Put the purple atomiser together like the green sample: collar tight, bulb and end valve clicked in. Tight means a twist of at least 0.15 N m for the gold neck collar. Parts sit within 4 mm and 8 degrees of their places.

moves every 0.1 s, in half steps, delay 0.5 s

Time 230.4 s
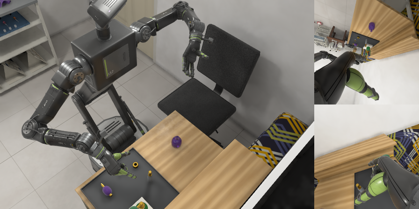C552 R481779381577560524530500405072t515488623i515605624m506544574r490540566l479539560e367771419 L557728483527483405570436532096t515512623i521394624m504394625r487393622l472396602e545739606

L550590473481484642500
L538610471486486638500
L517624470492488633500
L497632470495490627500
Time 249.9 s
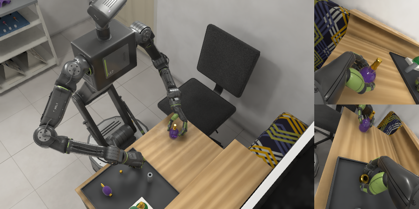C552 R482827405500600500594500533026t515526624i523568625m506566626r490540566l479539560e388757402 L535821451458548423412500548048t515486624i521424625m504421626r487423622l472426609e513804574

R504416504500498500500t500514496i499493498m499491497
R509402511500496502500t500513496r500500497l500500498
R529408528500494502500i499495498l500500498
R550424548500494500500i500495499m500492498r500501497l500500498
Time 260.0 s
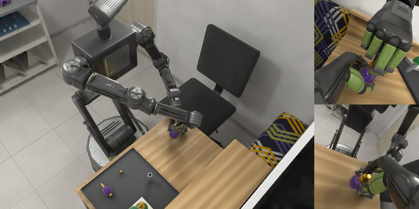C552 R535811453496600501453497588021t515529624i524565625m506565625r490540563l479539557e481748447 L535821452458548423412500548048t515486624i521425625m504422625r488423622l472426609e513804574

R498500500500550498500r500501497l500501498
R496500498500578498500m500496499l500501498e427514420
R496502496502594498500t501509498i499495499r500501498
R496502496502596498500t501511497i499494498m500495498l500501499e415500429
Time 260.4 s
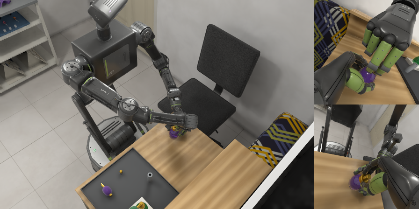C552 R534811453496600502476497597021t514529624i524565625m506565625r490540560l479539554e473751432 L535821452458548423412500548048t515486624i521425625m504422625r488423622l472426609e513804574

R496502498500590498500r500501499e435476444
R498502498500580498500r500502499
R498502496500568498500t502514496i499493498m500494498l500501500
R498502496500564498500t502516496i499491498m500493498
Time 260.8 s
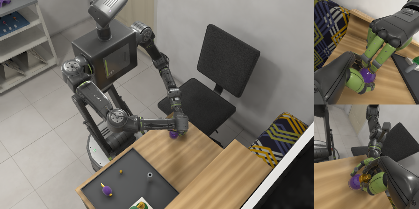C552 R534811453498600503529497596022t515528624i523566625m506565625r490541557l478540552e458753417 L535821451457548423413500548048t515486624i521425625m504422625r488423622l472426609e513804574

R498502496500564498500t502518495m500492498e487484489
R498502498500562498500e490504495
R498502498500564500500t501516495 Lt501477496r501503500
R498502498498568500500t501514496i499492498m500493497
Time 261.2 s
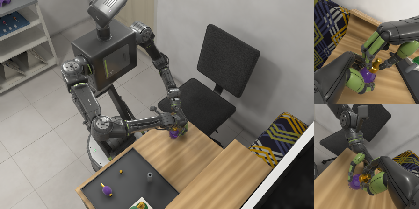C552 R534811453500600505578497563022t515528624i523565625m506565625r490543556l478542551e447747407 L535821451458548423413500548048t515486624i521425625m504422625r488423622l472426609e513804574

R500502498498582498500t502512497i499493498m500494497
R500502498498594498500t502510498i499494499m500495498
R498500498498604498500t502509498i499495499
R498500500498608500500m499496499e566540560
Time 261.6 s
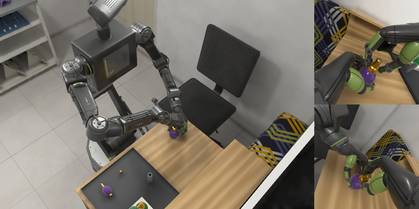C552 R533811453503600505598496521021t515529624i524565625m506565625r490543556l478542551e445747406 L535821451457548423413500548048t515486624i521425625m504422625r488423622l472426609e513804574

R498500500498610500500
R498500500498610500500t501509498i499496499
R496500500498610500500t501508498m500497499e572518586
R496500500498610502500e576480582
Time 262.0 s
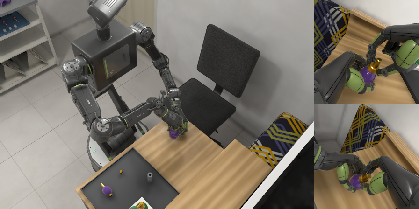C552 R533811453506600503590496456022t515528624i524565625m507565625r490543556l478542551e450756412 L535821451458548423413500548048t515486624i521425625m504422626r488423622l472426609e513804574

R498498500498610502500e573456578
R498496500498604500500t502509498
R496494500498568500500
R496496500498526500500t502510498i499495499m500496499
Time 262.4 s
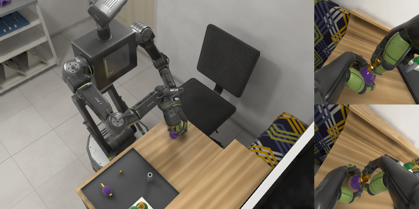C552 R534811453506600500529498404022t515528624i524565625m506565625r490543556l478542551e465763428 L535821451457548423413500548048t515486624i521425625m504422626r488423622l472426609e513804574

hold
hold
R496498500500496500500t501508498i499496499m500497499e502492498
R498498500500486500500t500503499i500499499m500499499
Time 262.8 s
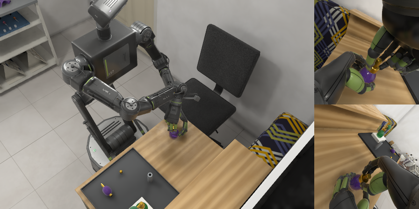C552 R534811454503600496461497408022t515528624i524565625m506565625r490543556l478542551e477754441 L535821452457548423413500548048t515486624i521425625m504422625r488423622l472426609e513804574

R498498498500450500500t500499500i500501500m500501500
R496498496500412502500t500497500i500503500m500503500
R496498496500396502500t500495500i500505500m500505500e449506424
R498498496500394500500t499495500i500506500m500506500r500499502l500500502
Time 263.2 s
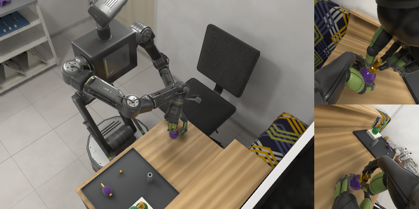C552 R534811453503600495460497408022t515528624i524565626m506565625r490543556l478542551e478753442 L535821451458548423413500548048t515486624i521425625m504422625r488423622l472426609e513804574

R498500498500394500500i500504500m500504500r500498506l501498505
R500498498500392500500t500499500r500498504l501497505
R500498498500392502500r500497504l501498505e432470432
R498498498500394502500t500501500r500498504l500500503e437460441
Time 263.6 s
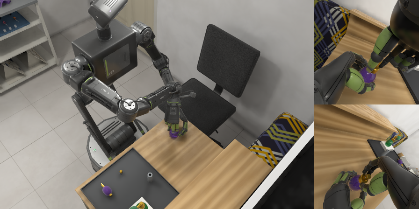C552 R534811453504600497515497401029t516524624i524568626m506568625r490543556l478542551e471751429 L535821452458548423412500548048t516486624i521425625m504422625r488423622l472426609e513804574

R498498498500398500500l500500502
R500498498502402500500l500500502
R502496498502420500500r500501502e480452484
R502494500502440500500
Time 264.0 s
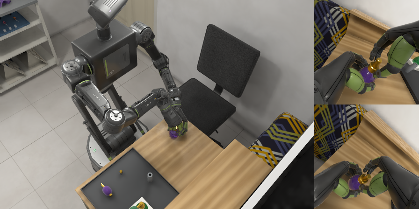C552 R533812453505600501582497442036t515521624i524572626m506572625r490541561l479539556e457747414 L535821452458548423412500548048t516486624i521425625m504422625r488423622l472426609e513804574

R502494500502452500500
R500498500500456500500
R500496500500456500500
R500498500500454500500e496538498
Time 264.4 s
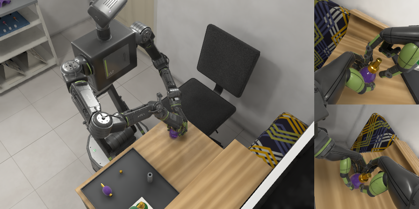C552 R533812453503600503600497509035t515522624i524572626m506572625r490539565l478539559e449737407 L535821451458548423412500548048t516486624i521425625m504422625r488423622l472426609e513804574

R498498502500450500500e488576497
R496500502500450502500e492582505
R496498500500448500500e503570514
R498498502500432500500e525568532
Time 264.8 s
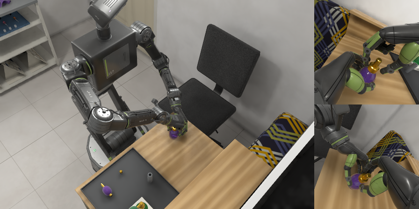C552 R534811453501600504590497543035t515522624i524572626m506572625r490540566l478539560e450732408 L535821451458548423412500548048t516486624i521425625m504422625r488423622l472426609e513804574

R498498502500412502500
R498498504500402502500 Lt500478496m500510497r499504499
R500496504500398500500
R498496502500414500500
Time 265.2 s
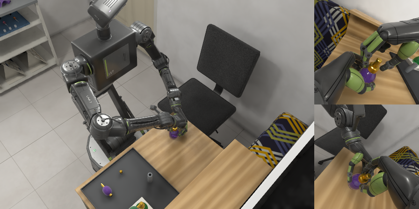C552 R534811453500600504569497573035t515522624i524572626m506572625r490540566l478539560e449747408 L535821451458548423412500548048t516486624i521425625m504422625r488423622l472426609e513804574

R498494502498444500500 Lt500477496
R498496500496464500500
R496498498496472500500 Lt500476496i499510499r501503500
R496498498498474500500
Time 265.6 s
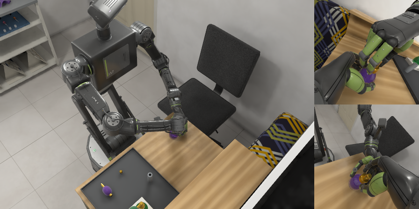C552 R534812453497600504506496600035t515522624i524572626m506572625r490540566l478539560e464753422 L535821451458548423412500548048t516486624i521425625m504422625r487423622l472426609e513804574

R498496500498474500500
R498496500498474500500
R498498500498474500500 Lt500477496i500509498
R496496500500480500500e538488589 Lt500478497
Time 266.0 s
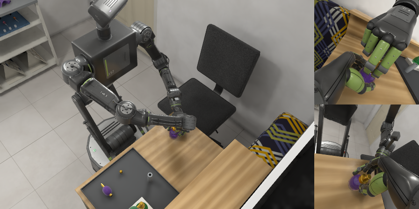C552 R534811453497600502473497596035t515522624i524572626m506572625r490540566l478539560e474751433 L535821451458548423412500548048t516486624i521425625m504422625r487423622l472426609e513804574

R494494503500490500500 Lt500479497i500508499m501509498
Li499508499
R494498499 Lt499478496
hold
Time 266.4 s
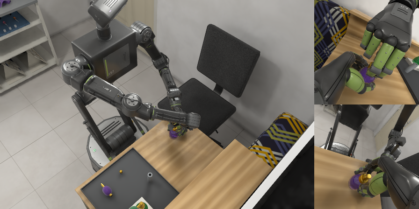C552 R534812453496600501454497589035t515522624i524572626m506572625r490540566l478539560e480749445 L535821451458548423412500548048t516486624i521425625m504422625r488423622l472426609e513804574

Rt500505500i500494500m500496500
hold
Ri500494500m500496500 Lt500479497
Rt500501500i500499500
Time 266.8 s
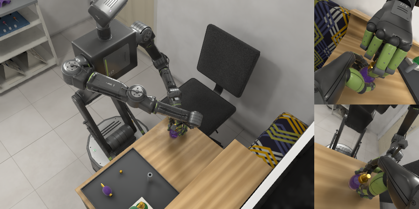C552 R534811453496600501450497587035t515522624i524572626m506572625r490540566l478539560e483748452 L535821452458548423412500548048t516486625i521425625m505422625r488423622l472426609e513804574

Rt500509498i499495499m500496499r500500499l500500499
Rt501519494i498490497m500492497r500500497l500500497
Rt501513496i499492497m500495498l501500497
Rt501513496i499492497m500495498r500500497
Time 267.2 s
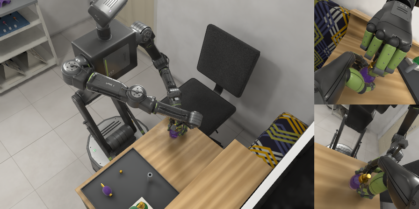C552 R534811453496600501450497587026t515526624i524567626m506568625r490540566l478539560e483748452 L535821452458548423412500548048t515486625i521425625m505422625r488423622l472426609e513804574

R496498500500506500500t501514496i499491497r500500497l501501498e492504475
R496498500500516500500t501517495i499490498m500494498l501500498e474508432
R494498499500524500500t501518495m500493498r500500497l500500498
R494498499500526500500t502519494i498489497m500493497l500500498
R496498500500526498500r499500497l500500498
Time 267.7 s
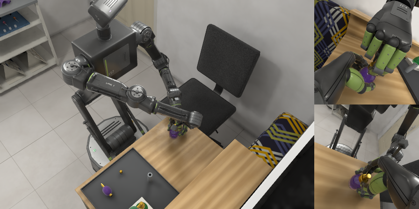C552 R534811453496600501450497587022t516529624i524566625m506566624r491540563l479539557e483748452 L535821452458548423412500548048t515486625i521425625m505422625r488423622l472426609e513804574

R496498502500528498500t504516495i498491497r499501498l500501498
R496498500502528498500t503514496i499492498m499494498l500501498
R498498498502526500500t503514496i499493498m499495499r500501499
R498500498500540500500t503513496m500496499r500501499l500501499
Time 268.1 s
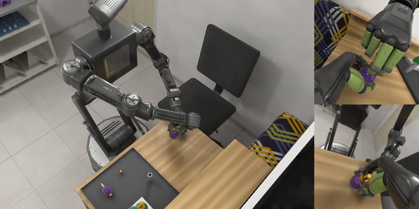C552 R534811453495600501464497593021t514529624i524565625m506566624r491540559l479540554e477750438 L535821451458548423412500548048t515486625i521425625m505422625r488423622l472426609e513804574

R498502500500572498500t503512497r500501499e431512426
R496502498500594498500t502513497r500501499
R494500497502598498500t502515496i498491498m500495498r500502499
R496502496500594498500e429486442
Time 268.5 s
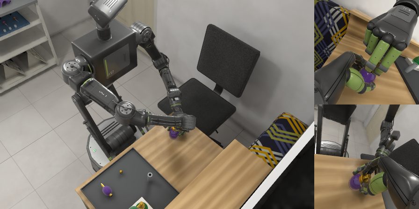C552 R534811453496600502484497599021t515529624i524565625m506566624r490541557l478541552e471752429 L535821452458548423413500548048t515486625i521425625m505422625r488423622l472426609e513804574

R498502498500582498500
R498502498500570498500t502514496
R498502498500566498500
R498502498500564498500t502513497i499492498m500496499e481502490 Lt499480496
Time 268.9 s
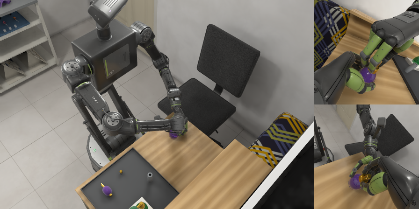C552 R534811453498600504544497590021t515529624i524565625m506566624r490542556l478542551e454753414 L535821451458548423413500548048t515486625i521425625m505422625r488423622l472426609e513804574

R498502498500566498500t502512497e484534499
R498502498498568498500i499493498
R498504498498576500500t502511497
R500502498498588500500i499494498m499497499 Lt499478496m500509498
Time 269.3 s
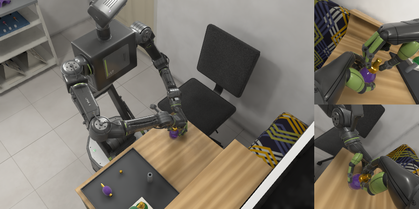C552 R534811453501600505585497552021t515529624i524565626m506565624r490543556l478542551e446747406 L535821451458548423413500548048t516486625i521425625m505422625r488423622l472426609e513804574

R500500500498598498500t502510497
R500502500498604498500t502511497e555542551
R498500500498608498500t502513497i499493498m500496499
R498500500496610500500t503516495i499491497m500494498
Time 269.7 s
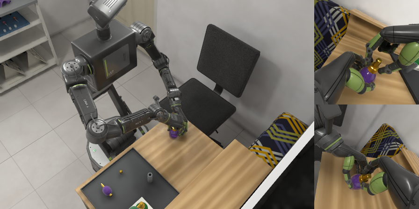C552 R533811453503600505600496504022t515529624i524565626m506566624r490543556l478542551e444754407 L535821451458548423413500548048t515486624i521425625m505422625r488423622l472426609e513804574

R498500500496610500500t503517495e574526588
R498500500498610502500t503518495i498490498m500493498e578492581
R498498500498610502500e579460575
R498496500498610500500t503517495
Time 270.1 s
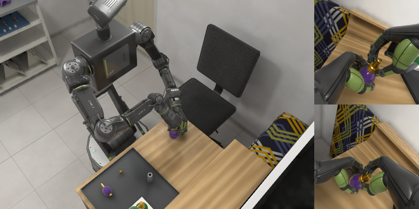C552 R533811453506600502575497434022t515529624i524565625m506566624r490543556l478542551e454763417 L535821451458548423413500548048t515486624i521425625m504422625r488423622l472426609e513804574

R498496498498598500500t503515496i498491497m500494498
R496494498498556500500t502513497i499492498m500495499e537452537
R496496498498518500500t502510498i499493498m500496499
Rt502510498i499494498m500497499
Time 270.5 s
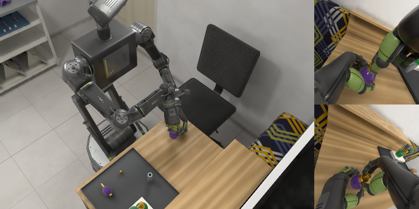C552 R534812454505600498503498400021t515529624i524565626m506565624r490543556l478542551e470762434 L535821451457548423413500548048t515486624i521425625m504422625r488423622l472426609e513804574

Rt502508498i499495498m500498499 Lt500479497
Rt501506499i499497499m500499499
R498498500500496500500t500502500i500499500m500499500
R498498498500480500500t500499500i500502500m500501500
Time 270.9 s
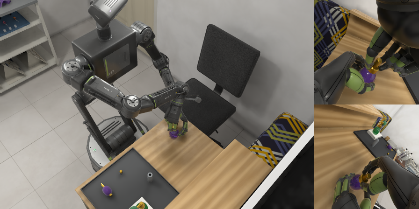C552 R534812454503600495459497409022t515528624i524565626m506565625r490543556l478542551e478753442 L535821451457547423413500548048t515486624i521425625m504422625r488423622l472426609e513804574

R498498498500440502500t500497500i500503500m500504500
R496498496500408502500t500494500i500507500m500506500r500499501l500500501e464492433
R494500497500396502500i500506500m500506500r500498504l501498503e447510424
R496498498498394500500t500497500i500503500m500503501r500499503l500499503
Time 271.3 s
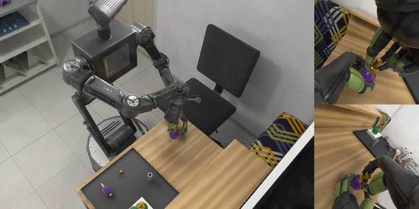C552 R534812453503600495460497408023t515527625i524565625m506565625r490543556l478542551e478753441 L535821451457548423412500548048t515486625i521425625m504422625r488423622l472426609e513804574

R498498498498394500500r500499506l501498505
R500498498500394502500t500501500l500499503e435466425
R500500498500394502500l500500503
R500498498500394502500r500500502l500500502e437462443
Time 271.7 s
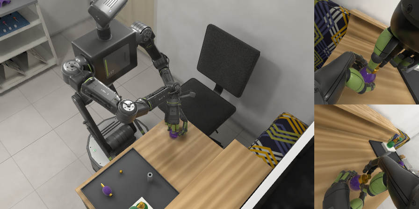C552 R533812453504600498519497402034t515522625i524571625m506571625r490542557l478541552e470752429 L535821452458548423412500548048t515486625i521425625m504422625r488423622l472426609e513804574

R498498498502396502500r500500502
R498498498502404502500r500500502e465450471
R500498498502426500500l501500501
R502494498502446500500r500499501
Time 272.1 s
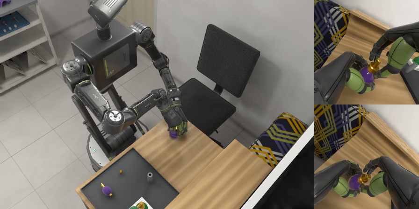C552 R534812453505600501584496445035t515522625i524572625m506572626r490541563l478539557e456747413 L535821452458548423412500548048t515486625i521425625m504422625r488423622l472426609e513804574

R502496498502454500500
R502496500502456500500
R500498500500456500500
R500498500500452500500e498540500
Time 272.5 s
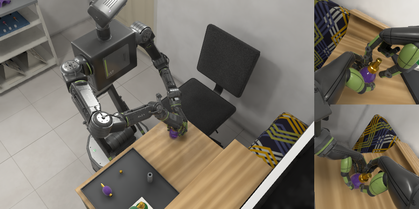C552 R533812453503600503599497512035t515522625i524572625m506572626r490541565l479539559e449737407 L535821451458548423412500548048t515486625i521425625m504422625r488423622l472426609e513804574

R496500502500450502500e490570499
R496498502500450500500e497578506
R496500502500446500500e508574517
R498496502500430500500e531566535
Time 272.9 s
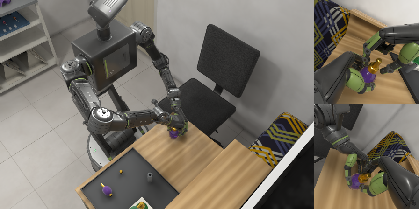C552 R534811453502600504590496544035t515522625i524572625m506572626r490540566l479539559e450733407 L535821452458548423412500548048t515486625i521425625m504422625r488423622l472426609e513804574

R498498502500410502500
R498498502500400502500
R500496502500400500500
R500496502498418500500
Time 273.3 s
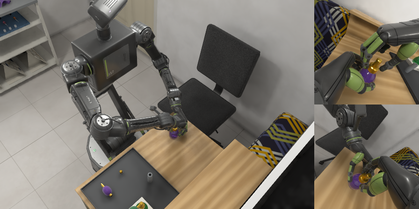C552 R534811453500600505567497574035t515522625i524572625m506572626r490540566l479539559e450748409 L535821452458548423412500548048t515486625i521425625m504422625r488423622l472426609e513804574

R498496502498444500500
R496496500498460500500
R496496498498464500500
R498496500496464500500
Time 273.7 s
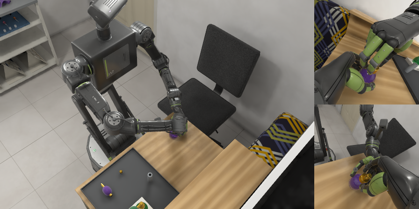C552 R534812453497600504503496600035t515522625i524572625m506572626r490540566l479539559e465753423 L535821451458548423412500548048t515486625i521425625m504422625r488423622l472426609e513804574

R498498502496466500500
R496496502498474500500e542488585
hold
R494496501500496500500
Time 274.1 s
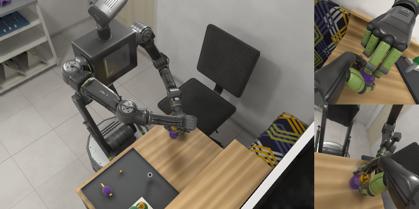C552 R534812453496600503468496595035t515522625i524572625m506572626r490540566l479539559e475751436 L535821451458548423412500548048t515486625i521425625m504422625r488423622l472426609e513804574

R494498497
hold
hold
hold
